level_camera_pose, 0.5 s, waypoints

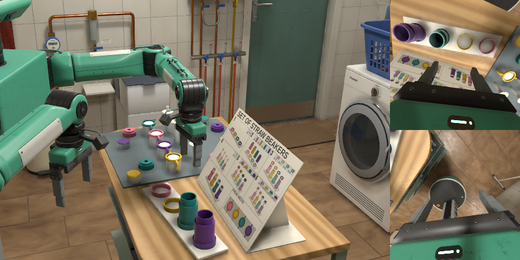R -277 604 988, 0 100 0, -30 0 -95, 110. L -3 671 1288, 1 100 -1, -47 1 88, 76. Base. Camera 873, 1 41 91, 100 -2 0
R431651497500600500470500405110 L499668572501600499453501588076 B500500500

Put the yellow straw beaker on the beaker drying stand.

L507658621500600499453501588076
